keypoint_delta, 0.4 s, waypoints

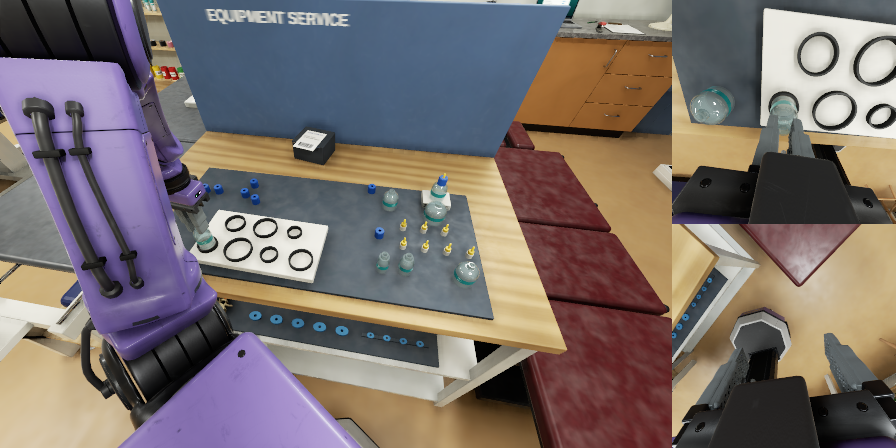R 456 358 -10, 0 100 0, 71 0 -71, 94. L -321 463 417, 0 100 0, 96 0 -27, 16. Base. Head 41 48. Camera 570, 0 74 67, 100 0 0

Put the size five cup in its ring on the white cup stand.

R500499500 L500510500495500502506500499 B500500500
